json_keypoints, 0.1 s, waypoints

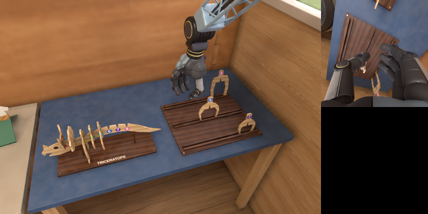R 820 135 191, 5 6 -100, 87 48 7, 26, tips 0 -25 176, 30 23 178, 0 24 178, -30 23 178. Camera 125 372 778, 72 -13 -68, -18 -98 -1
{"arm": {"points": [814.0, 128.0, 311.1, 799.6, 124.0, 189.9, 839.5, 145.9, 193.0], "thumb": [0.0, -25.2, 176.2], "index": [30.3, 23.5, 178.0], "middle": [0.0, 23.7, 178.1], "ring": [-30.3, 23.3, 178.1]}}

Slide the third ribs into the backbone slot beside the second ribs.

{"arm": {"points": [834.1, 59.9, 305.2, 816.1, 55.8, 184.5, 860.1, 67.8, 186.1], "thumb": [0.0, -24.7, 176.1], "index": [30.3, 23.9, 177.9], "middle": [0.0, 23.4, 178.0], "ring": [-30.3, 22.7, 177.7]}}
